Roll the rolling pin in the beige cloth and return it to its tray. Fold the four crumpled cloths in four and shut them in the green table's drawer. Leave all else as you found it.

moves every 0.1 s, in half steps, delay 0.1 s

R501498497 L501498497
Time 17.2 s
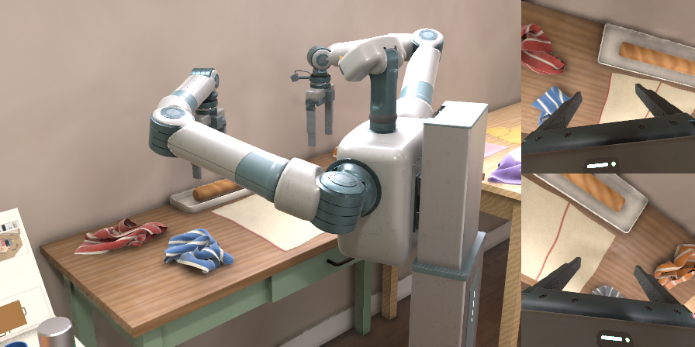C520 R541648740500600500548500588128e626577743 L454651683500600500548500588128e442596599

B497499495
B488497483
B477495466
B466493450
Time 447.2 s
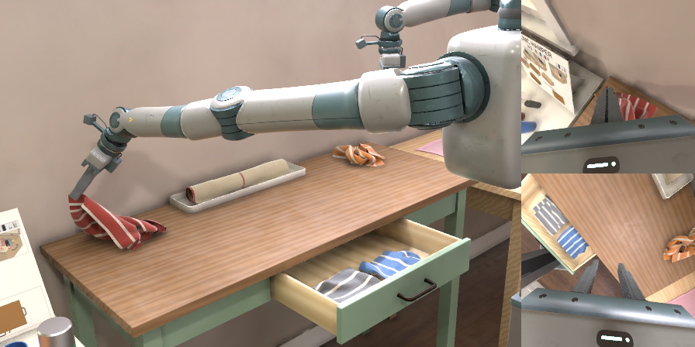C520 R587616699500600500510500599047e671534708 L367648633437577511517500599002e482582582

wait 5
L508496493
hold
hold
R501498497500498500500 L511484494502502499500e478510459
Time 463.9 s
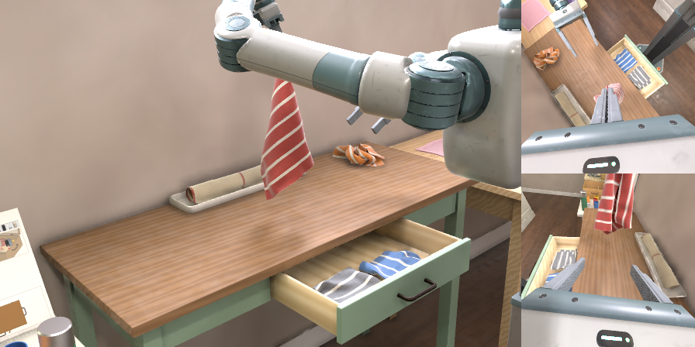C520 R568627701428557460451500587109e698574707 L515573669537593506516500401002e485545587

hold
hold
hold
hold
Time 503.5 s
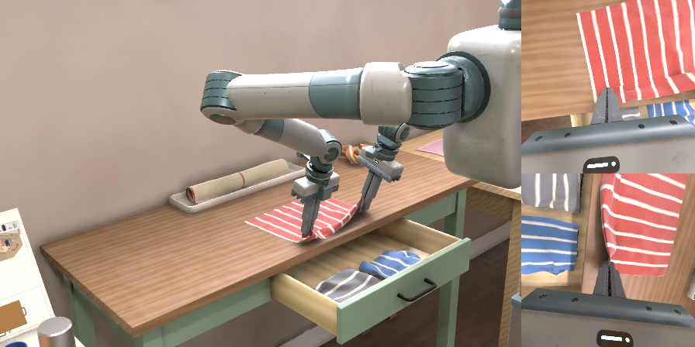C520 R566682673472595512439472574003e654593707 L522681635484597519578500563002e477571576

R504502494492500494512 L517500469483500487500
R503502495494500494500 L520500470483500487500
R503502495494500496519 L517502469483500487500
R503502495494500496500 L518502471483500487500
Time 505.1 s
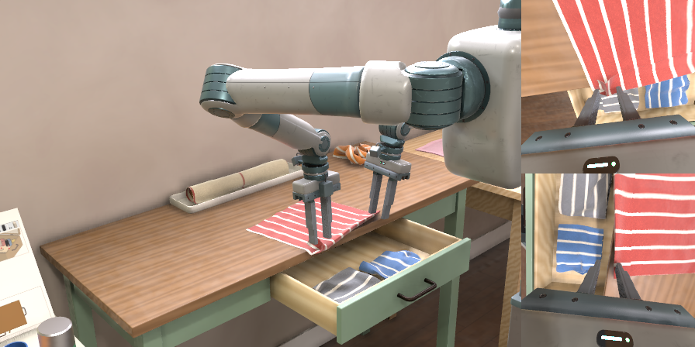C520 R576683661485599496437494577036e655593708 L530682622506600493578500563040e477568576

R519484475493500492500 L510470480500502500500
R511482488496500493500e489482504 L505468490502514499500
R505478496500500494504 L499466496503528501503
R500472506504500494500 L492464502504540501500
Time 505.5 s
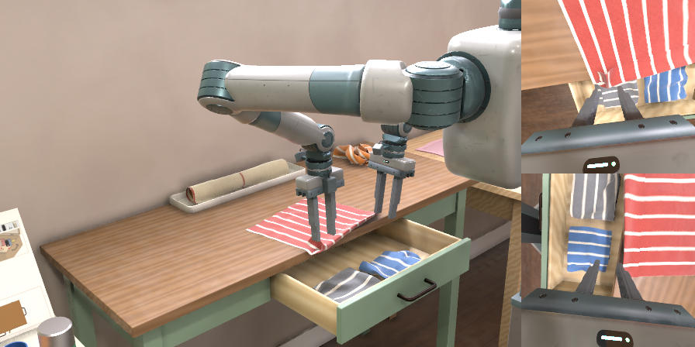C520 R579681657489599492437499577040e655592708 L532677619505600494579500562045e476565574

R497466509504500492503 L487462506505544503500
R491458518504500494500 L480460511505546503500
R489452523504500492500 L475458514505546503503e498458492
R485446530506500494500 L466454519504548501500e499452492
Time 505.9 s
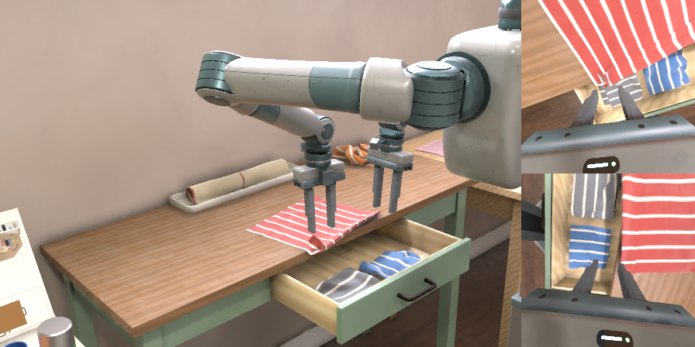C520 R579676659492600494437500577047e652588709 L530672620503600495591499542048e475560573

R480440536506500494504 L461450523504546501500e498456486
R476434542506500494500 L457446529504546501500e496458482
R469430548506500494503 L454446532505546503503e496462480
R466424555506500492500 L447442536505548503500e499460484
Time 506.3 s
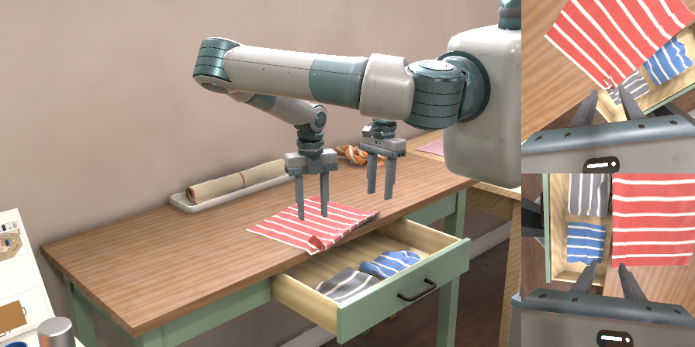C520 R576667664496600497437500578051e649580710 L524664624502600497598499517051e475553571

R464426556 L445444537505544503500
R472444543503500495500 L459458528504532501500
R485468524 L478476516503518501500
hold
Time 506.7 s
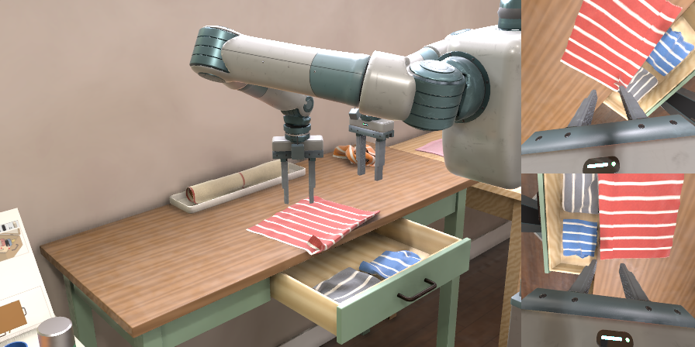C520 R570656673500600499437500578054e645572710 L515656629500600500600500493054e475547568

hold
hold
hold
hold
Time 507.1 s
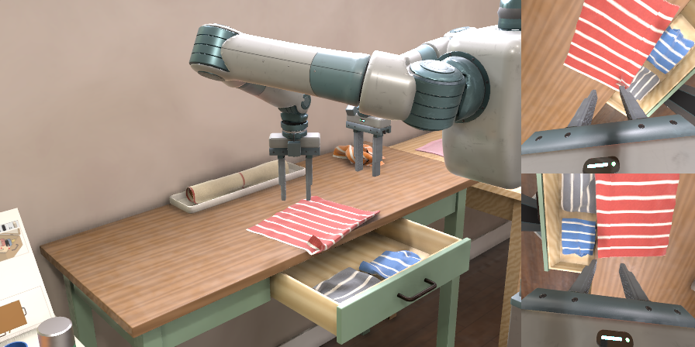C520 R569655674500600500437500577054e644571710 L515655630500600500599500490054e475546567

R493508504500498500500 L499506498500506500500
R485518511500496500500 L498516501500514500500
R473532519500492500500 L494530502500526500500
R464542524501490502500 L492542502500534500500
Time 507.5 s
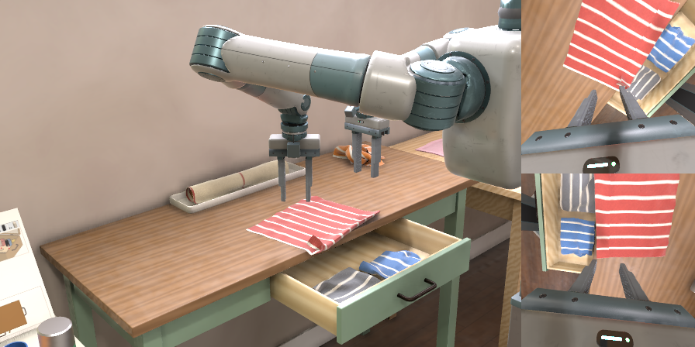C520 R568656675500600499436501577054e644572710 L514656630500600500599500486054e475547567

R461548528503488501500 L492550502500540500500
R461552528503488501500 L492552502500542500500
R466552524502488499500 L494552502500542500500
R471552520501488502500 L494552502502542499500
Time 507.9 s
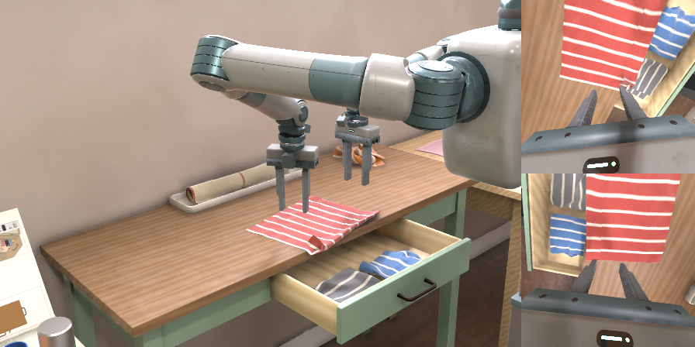C520 R561664680500600500431500572054e639576708 L513664631500600500594500465054e474552569

R476554516501488502500 L496552501502542499500
R483554514501488502500e480528490 L496552501503542501500e497556503
R488554508501490502500 L499554498501538502500e499558504
R493554504500492500500e489518493 L499554498501530502500e502554506
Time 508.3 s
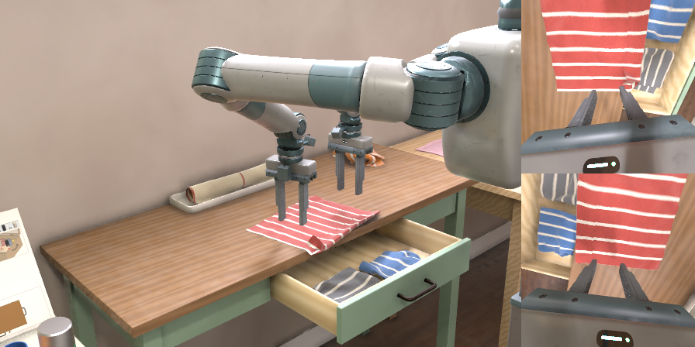C520 R557673683500600500426500568054e636581707 L512673632500600500583500444054e474558570

R496554501e486530490 L499554498500520500500
R500552500e488532489 L502552499
R502546499 L502546499
R503536497 L504536499
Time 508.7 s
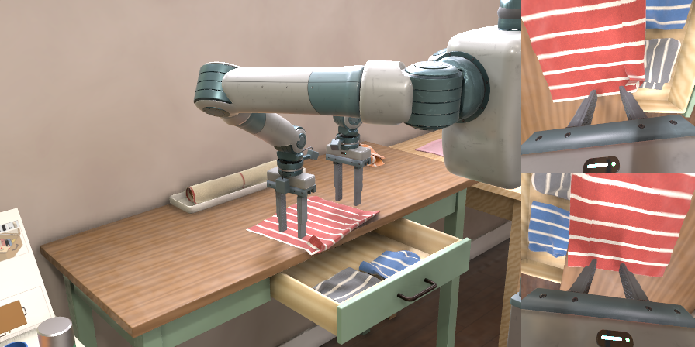C520 R556682683500600500425500566054e633585705 L512682632501600500576499435054e475566571

R502520499 L502520499
hold
hold
L501498497
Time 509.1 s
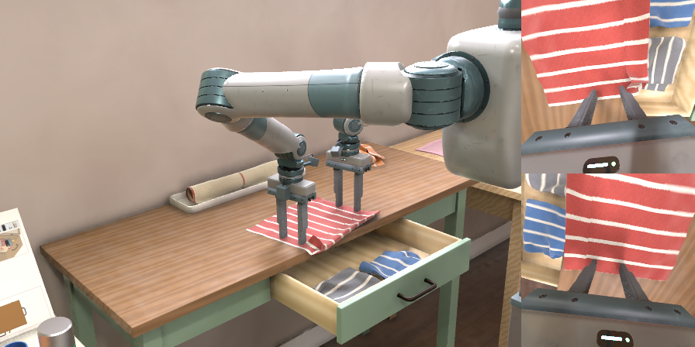C520 R556686683500600500425500566054e633588704 L512686632500600500576500435054e475569572

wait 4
R502498499 L502498499
hold
hold
R502500499 L502500499
R502502499 L502502499
R502504499 L501506497
R501506497 L501506497
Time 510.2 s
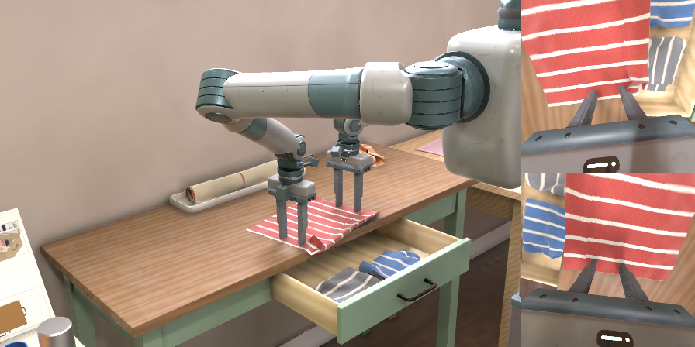C520 R556686683500600500425500566054e633588704 L512686632500600500576500435054e475570572

R501508497 L501508497
R501508497 L502506499
L502508499
hold
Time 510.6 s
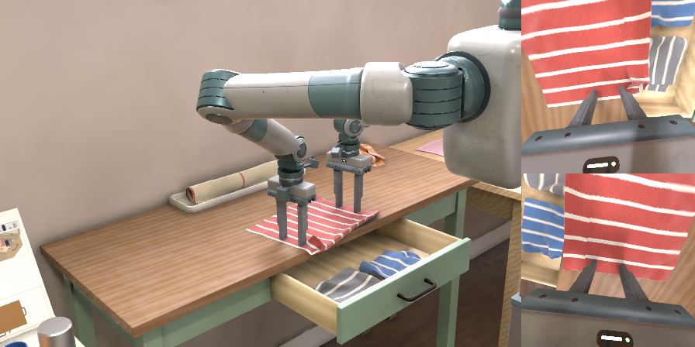C520 R556687683500600500425500566054e633589704 L512687632500600500576500435054e475570572

R501506497500498500493 L502506499500500500493
hold
hold
hold
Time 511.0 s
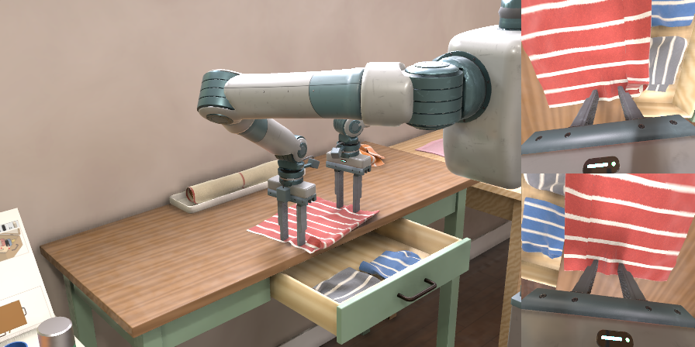C520 R556687683500600500424500565047e633589704 L512687632500600500576500435047e475570572

R502506499500500500493 L501504497500500500493
R502504499
hold
hold
R502504499500502500493 L501504497500500500493
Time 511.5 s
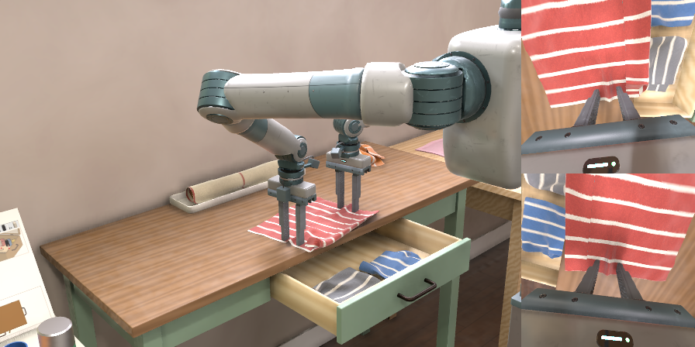C520 R556687683500600500424500565041e633589704 L512687632500600500576500435040e475570572

hold
hold
hold
R504506499500500500493 L501506497500500500493
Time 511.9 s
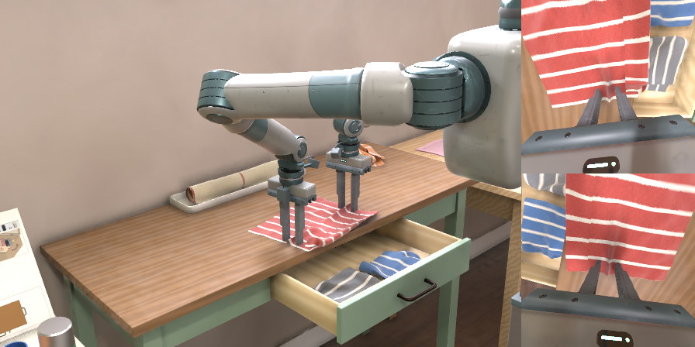C520 R556687683500600500424500565034e633589704 L512687632500600500576500435033e475570572

hold
L501504497
R504504499
R504504499500500500493 L501504497500500500494
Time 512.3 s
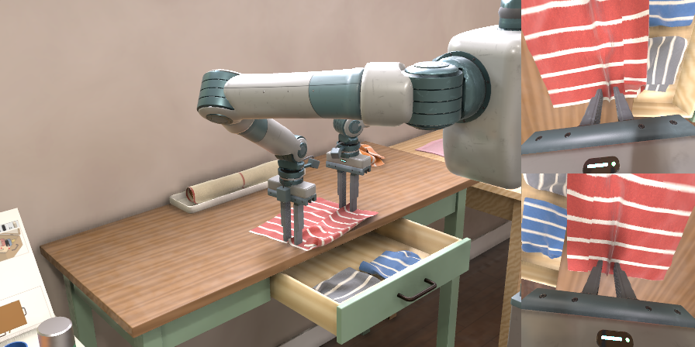C520 R556687683500600501424500565027e633589704 L512687632500600500576500435026e475570572

R502506499 L501506497
hold
L501504497
R502504499500500500493 L501504497500500500492
hold
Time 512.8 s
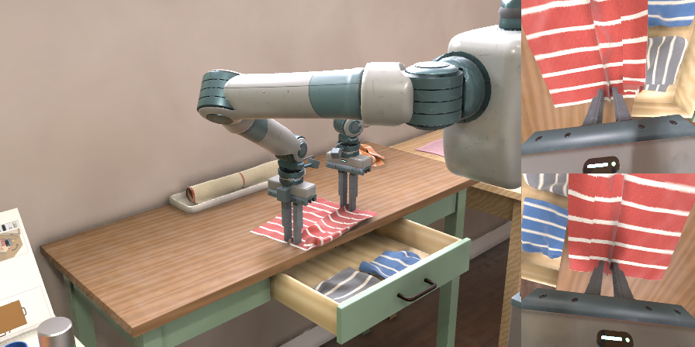C520 R556687683500600501424500565014e633589704 L512687632500600500576500435013e475570572

R502506499 L501506497
hold
R502506499500500500495 L501506497500500500495
L501504497
R504504499498500501497
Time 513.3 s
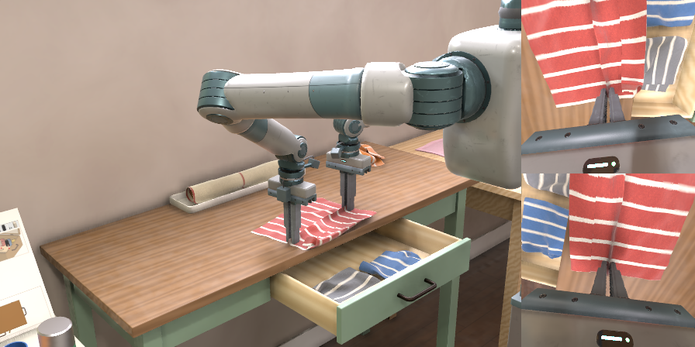C520 R556687683500600501424500565008e633589704 L512687632500600500576500435007e475570572

hold
R504506499 L501506497500500500495
R504506499500500500500
L501504497
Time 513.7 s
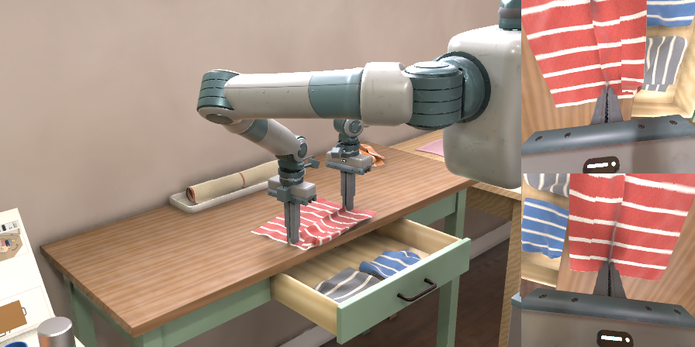C520 R556687683500600500424500565003e633589704 L512687632500600500576500435003e475570572

hold
hold
L501506497
hold
hold
L501504497
hold
hold
L501506497
hold
hold
L501504497
hold
hold
L501506497
hold
L501504497
hold
hold
L501506497
hold
hold
L501504497
hold
hold
L501506497
hold
hold
L501504497
hold
hold
L501506497
hold
hold
L501504497
hold
hold
L501506497
hold
hold
L501504497
hold
L501506497
hold
hold
L501504497
hold
hold
L501506497
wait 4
R505492496 L501490497
R507474496500502500500 L504474499499502498500
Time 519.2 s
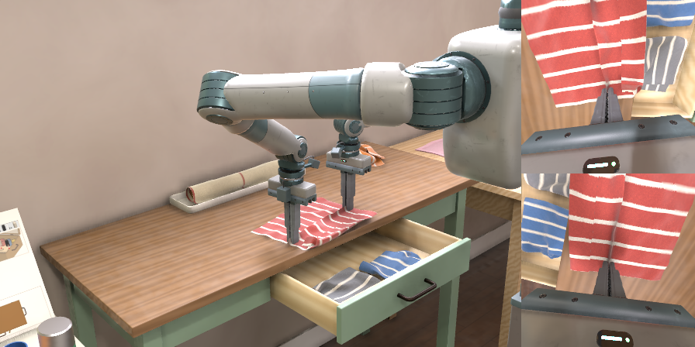C520 R556687683500600500424500565003e633589704 L512687632500600500576500435003e475571572

R510450492500504500500 L508450498
R513426489500506500500 L510428497500504500500
R518416486500506500500 L513416494500504500500
R520414483499506498500 L515414493500506500500e498446492
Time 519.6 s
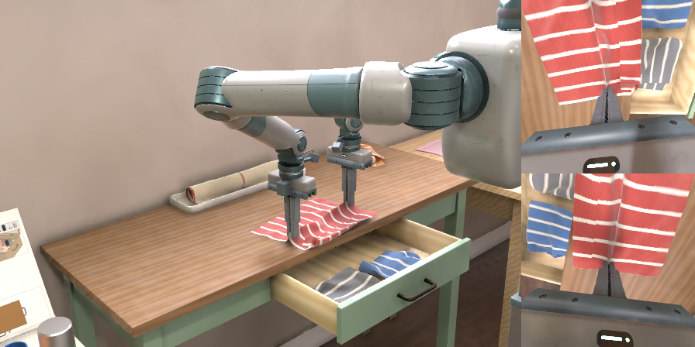C520 R557681683500600500425500566003e635586705 L512681632500600500575500434002e474567571

R521418480499508498500e512454511 L515416493500508500500e500444494
R522420478499510498500e516454511 L514420491498510501500
R527422474500510500500e516454510 L515422489498510501500
R530422469500510500500 L517424486497510499500
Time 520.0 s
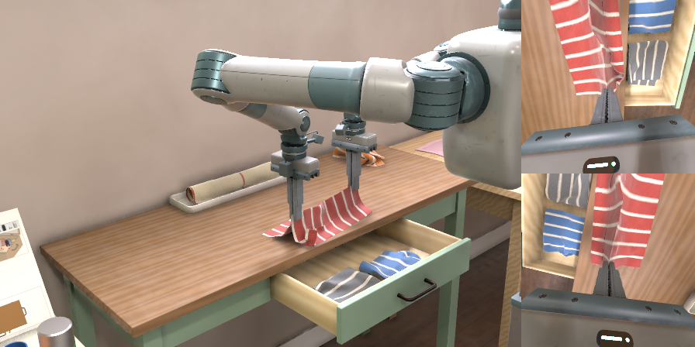C520 R560668680500600500428500570003e638578708 L514668631500600501572500431002e474558569

R535426465500510500500 L518424484500510500500
R538426462499510498500 L519426481500512500500
R543430458499512498500 L521428480500512500500
R543432457499510498500 L522432478500512500500
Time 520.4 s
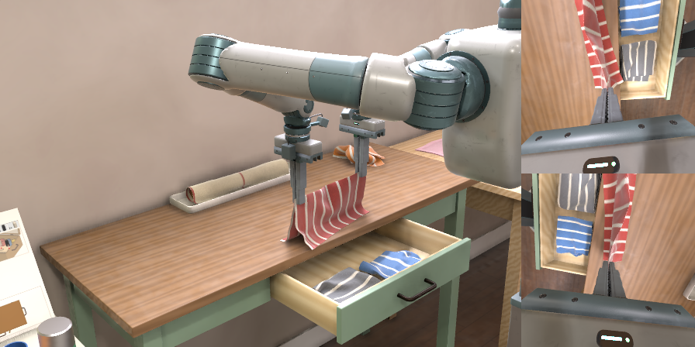C520 R565656675500600500432500574003e641572709 L517656629500600500568500427002e473550566

R539444460498510501500 L519442481500510500500
R533456466 L518456484
R522472478500504500500 L511472490
R511486488499502498500 L506488494497502499500
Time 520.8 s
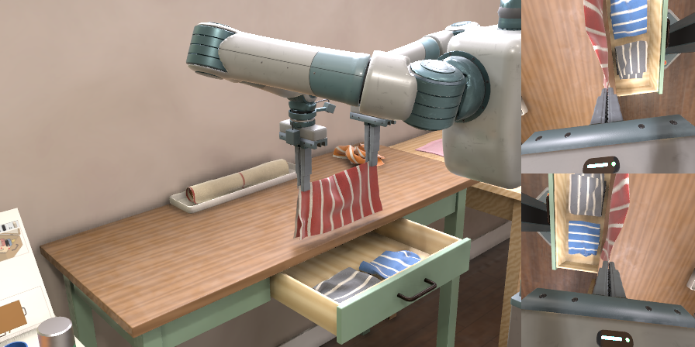C520 R571646669500600500436500577003e645567710 L520646626500600501564500423002e473544563

L503496497
R501498497
hold
hold
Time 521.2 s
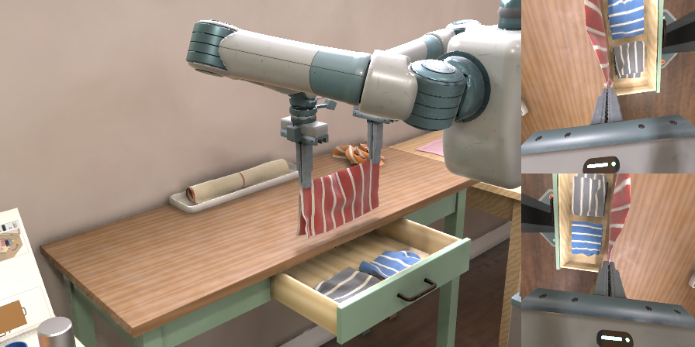C520 R573645668500600500437500578003e645566710 L520644625501600499563499423002e473543563

hold
hold
L503498497
hold
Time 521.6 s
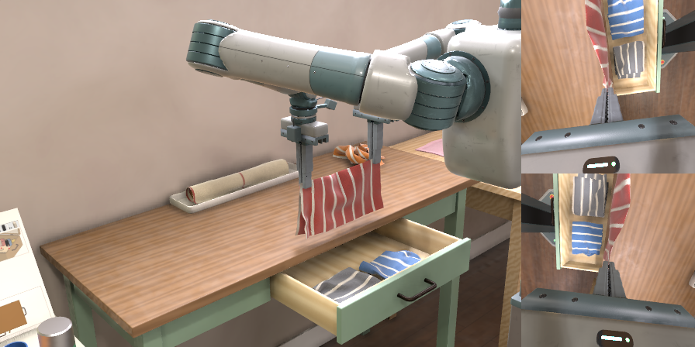C520 R573644667500600500437500578003e645566710 L521644625501600499563499423002e473543563

hold
L502498499
hold
hold
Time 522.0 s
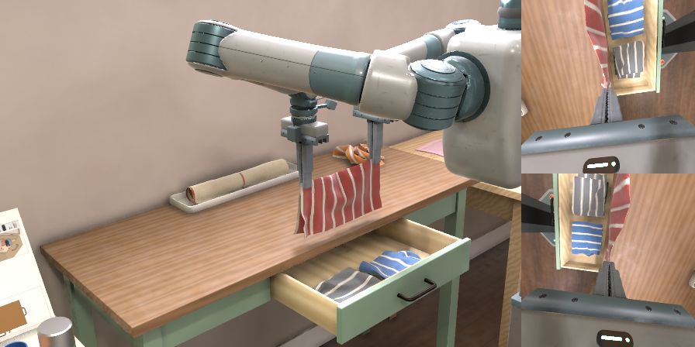C520 R573644668500600500437500578003e645566710 L521644625501600499563499423002e473543563

hold
hold
hold
hold
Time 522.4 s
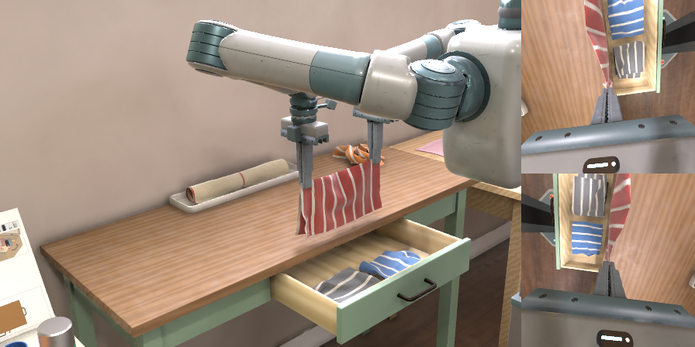C520 R573644667500600500437500578003e645566710 L521644625501600499563499423002e473543563

hold
hold
R512502486 L512502486
R522508472 L524508471e500500500
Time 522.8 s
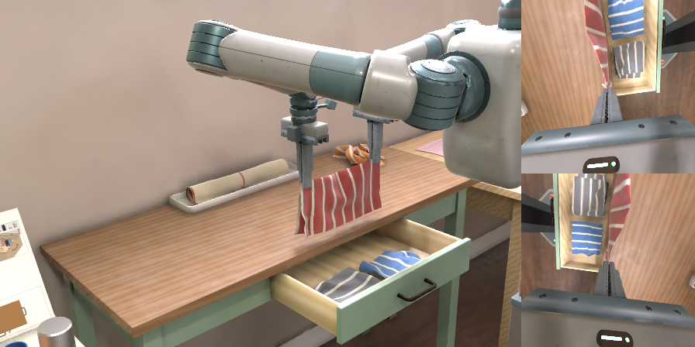C520 R573644667500600500437500578003e645566710 L521644625501600499563499423002e473543563

R534518457 L534518457503502501500
R537524452e500512500 L539524451
R532530458e500516500 L531530460
R520532472501500502500e499524498 L521534474
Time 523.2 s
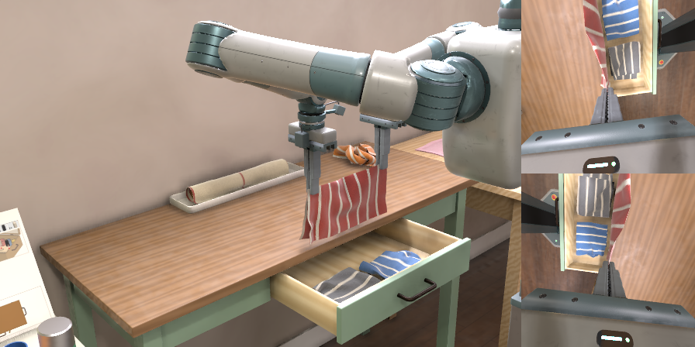C520 R578647661500600500437500578003e646567710 L526647619500600501563501422002e473544562

R503536495e499526498 L501538497
R487540517 L487540517
R473536534 L475534533
R468528542 L468526542
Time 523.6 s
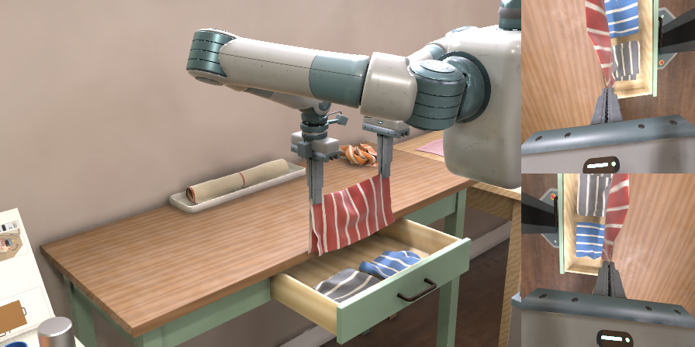C520 R578653661500600500437500578003e645571710 L526654619500600500563500422002e473548564

R464520545 L464518545
R463514548500500500500 L462514546
R462514546497500499500 L462516546499500498500
R462518546497500497500 L462518546497500497500e507512523
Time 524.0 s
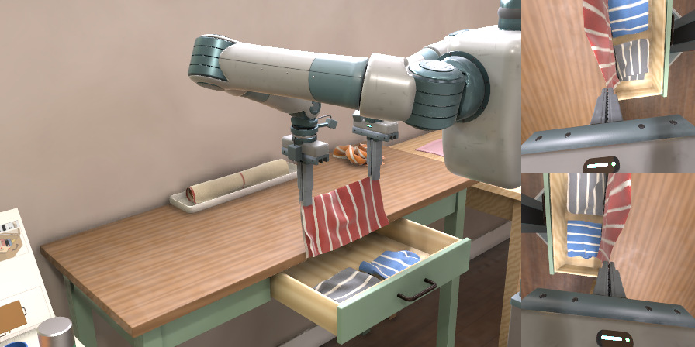C520 R572657668500600500437500578003e644573710 L520657626500600500563500422002e473551566

R464522543494500496500 L462522546494500496500e509516527
R466526543494500496500 L466524543494500496500
R468528542492500494500 L468528542492500494500
R469528540492500494500 L469530540492500494500
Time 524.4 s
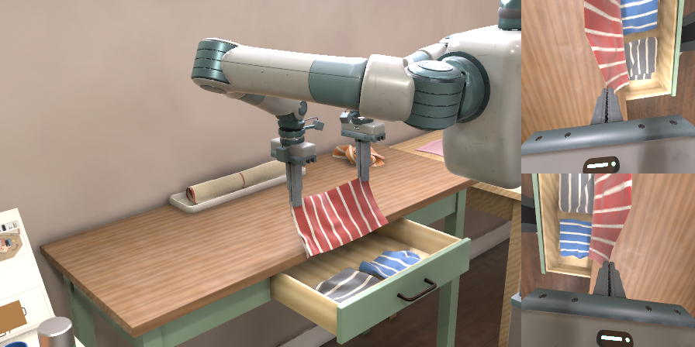C520 R566661676503600496437505578003e641575709 L514661634503600497563495422002e474553570

R469530540491500492500 L471532539491500492500
R470534537491502492500 L470534537491500492500
R470536537489502493500 L470534537491500492500
R469536535489500493500 L472536537489500493500
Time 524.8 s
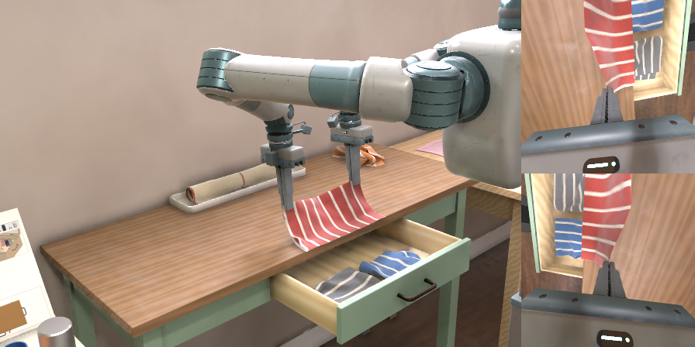C520 R560667682508599491438512577003e637578707 L508666640508599491562488423002e476559574

R472536537489500493500e454524481 L472536537489500493500
R472536537491500492500 L472536537489500491500
R474536536491500490500 L472536537489500491500
R471536535491500490500 L472536537491500490500
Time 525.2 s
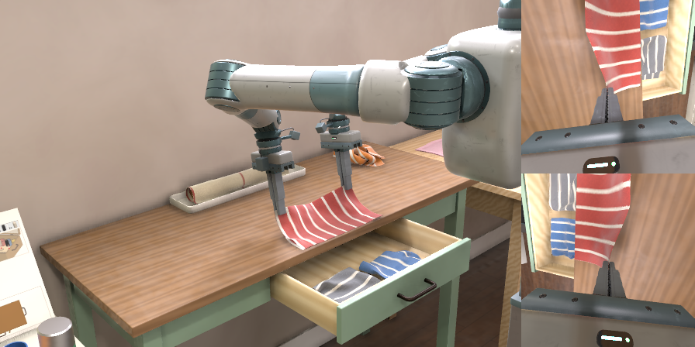C520 R555673688512598484438520576003e630582705 L504673646513598485562480424002e479566581

R471536535489500491500 L471536535489500493500
R470536537489500493500 L469536535489500493500
R471532539489500493500 L470532537489500493500e555556566
R470532537491500492500 L470530537491500492500e560558569
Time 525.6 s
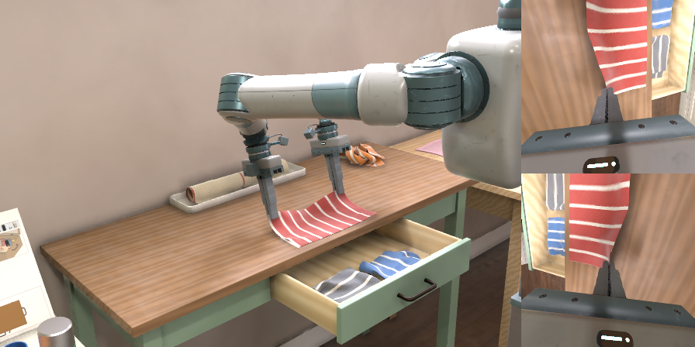C520 R550679694517596478440528575003e621587700 L498679652518596479560472425002e485575589

R475524531494500494500 L475526533492500494500e563552564
R479518526496500495500 L479518526494500496500
hold
L496502506
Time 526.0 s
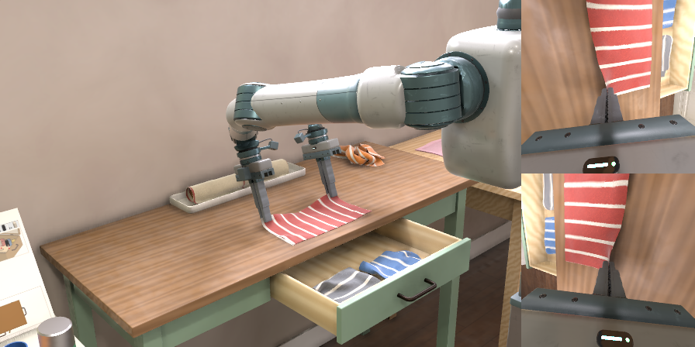C520 R546683700521594474441534573003e610592693 L494683658522594474559466427002e493583598

R500498500500500500500
hold
hold
hold
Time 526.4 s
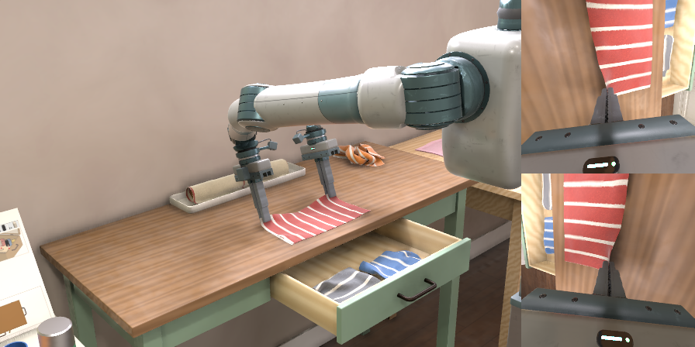C520 R546683701521594473441534573003e608593691 L494683659521594474559466427002e495584599

hold
R503498497503500501507 L503496495500500500510
R505496496503500501517 L503496495501500502517
R505494496503500503500
R505494496503500503509 L501494496503500503510
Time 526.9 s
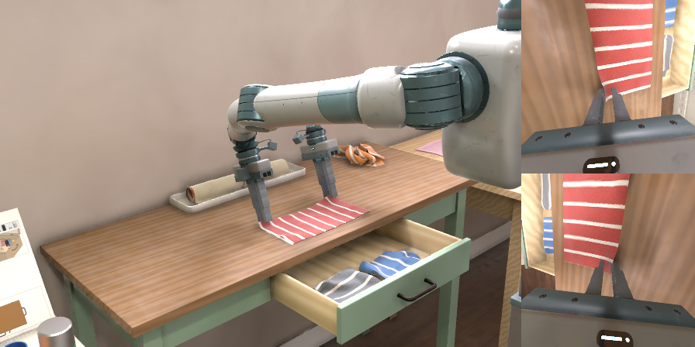C520 R545684700521594474441533573020e608592691 L494683658521594474559466427019e495584599

R503494497
R502492499503500503503 L501492496503500503500
R500484500506500504500 L499486498506500504500
R501474502511500507500 L500474500511500507504
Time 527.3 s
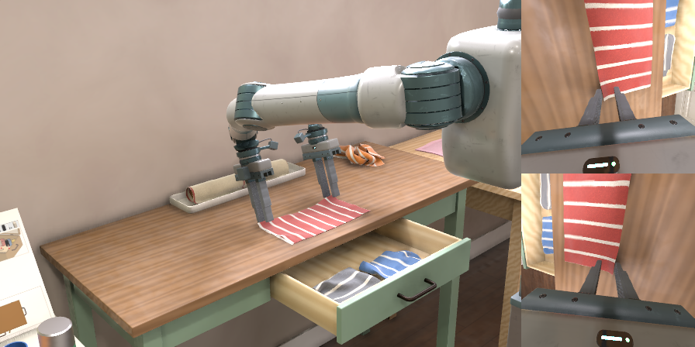C520 R546683700520595475440531574032e611592693 L494683658520595475560468426029e493582598

R500458500514500510500 L499458503514500510500
R500448500514500512503e535458529 L501446502514500512500
R498444501514504512500 L498444501514500512500
R498448501514512510503 L498446501514500510505
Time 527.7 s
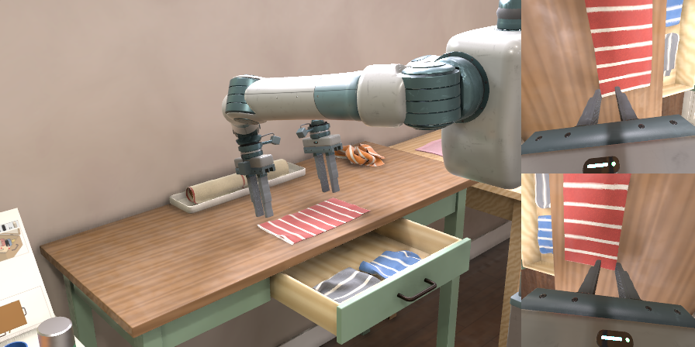C520 R545678701515597482439524576035e616587697 L493678659515597481561476425033e488576593

R496454495513524508500 L494452496513500508500
R494460489513536506504 L490456489511500507503e479460473
R491462478512544504500 L483460480509500508500
R488466470511546503503 L478462471509500508503
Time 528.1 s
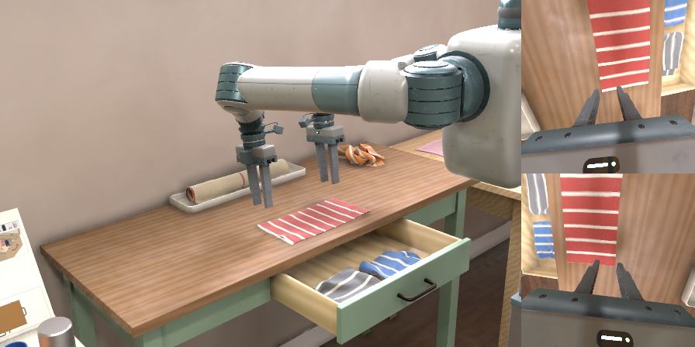C520 R544670701508599488446514583042e621581701 L492670658510599488562485423041e484568588

R484468463509548503500 L474466464509500508500
R482470459510548505503e492480501 L472466459509500508503
R482474458512548504500 L470470455509500508500
R484478457512548504503 L470470455509500508503
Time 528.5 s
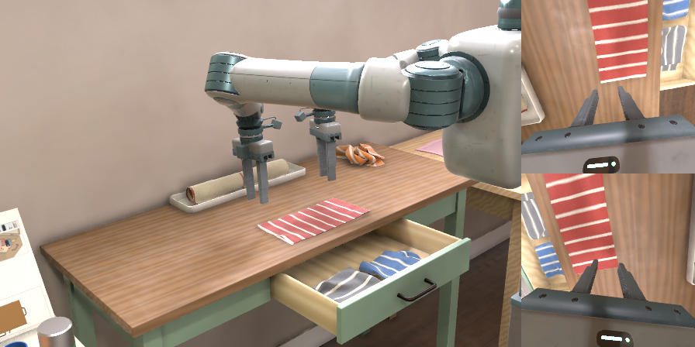C520 R542665696504600493470508595048e623578702 L488665654505600493563492423047e479562580

R484484457509548503500 L473474456509500508500
R484488459509548503500 L474476460511500507500e479474448
R485494461507546502500 L477478463508500506500e483476453
R486496463504544501504 L480478464508500506500e484482457
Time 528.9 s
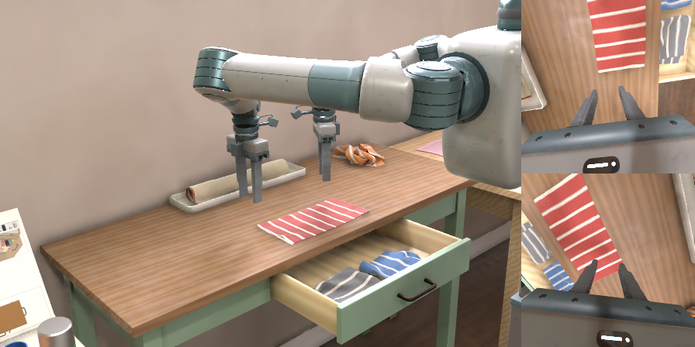C520 R539662689501600499496501600051e621575702 L483660647501600499563499422050e474557570

R488498464500544500500 L482478464506500504500e485490461
R488500464500544500500 L482480464506500504500e486488456
R488502462498544501500 L484482465506500504500
R488502462500544500503 L484482465506500506500
